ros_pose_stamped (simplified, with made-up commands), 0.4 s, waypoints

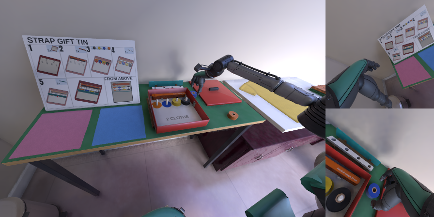R 624 -452 51, 0 0 -100, 99 -14 0, 42, tips 15 8 124, 14 85 125, 7 44 74, -10 41 66, -21 39 60. L 462 330 349, 0 0 -100, -100 0 0, 96, tips 15 12 123, 21 -106 124, 4 -106 125, -13 -107 122, -28 -104 102. Base. Head -22 30. Camera 190 -34 397, 65 -33 -69, -37 -93 9
right_pose: {position: {x: 0.6236, y: -0.4524, z: 0.0512}, orientation: {x: 0.754, y: 0.657, z: -0.001, w: 0.001}}
right_gripper: {position: 0.0416}
right_thumb: {thumb_x: 0.0147, thumb_y: 0.0080, thumb_z: 0.1243}
right_index: {index_x: 0.0144, index_y: 0.0853, index_z: 0.1252}
right_middle: {middle_x: 0.0065, middle_y: 0.0439, middle_z: 0.0743}
right_ring: {ring_x: -0.0096, ring_y: 0.0406, ring_z: 0.0659}
right_little: {little_x: -0.0210, little_y: 0.0393, little_z: 0.0595}
left_pose: {position: {x: 0.4616, y: 0.3303, z: 0.3490}, orientation: {x: -0.707, y: 0.707, z: -0.001, w: 0.000}}
left_gripper: {position: 0.0960}
left_thumb: {thumb_x: 0.0150, thumb_y: 0.0120, thumb_z: 0.1231}
left_index: {index_x: 0.0211, index_y: -0.1057, index_z: 0.1242}
left_middle: {middle_x: 0.0040, middle_y: -0.1062, middle_z: 0.1253}
left_ring: {ring_x: -0.0125, ring_y: -0.1069, ring_z: 0.1215}
left_little: {little_x: -0.0281, little_y: -0.1044, little_z: 0.1022}
base: {forward: 0.0000, left: 0.0000, turn_left: 0.000}
head: {pan: -0.388, tilt: 0.530}

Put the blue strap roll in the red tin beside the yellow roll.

right_pose: {position: {x: 0.6233, y: -0.4523, z: 0.0235}, orientation: {x: 0.754, y: 0.657, z: 0.000, w: 0.001}}
right_gripper: {position: 0.0410}
right_thumb: {thumb_x: 0.0146, thumb_y: 0.0081, thumb_z: 0.1243}
right_index: {index_x: 0.0144, index_y: 0.0855, index_z: 0.1252}
right_middle: {middle_x: 0.0066, middle_y: 0.0439, middle_z: 0.0744}
right_little: {little_x: -0.0206, little_y: 0.0385, little_z: 0.0589}
left_pose: {position: {x: 0.4616, y: 0.3304, z: 0.3490}, orientation: {x: -0.707, y: 0.707, z: -0.001, w: 0.000}}
base: {forward: 0.0000, left: 0.0001, turn_left: 0.000}
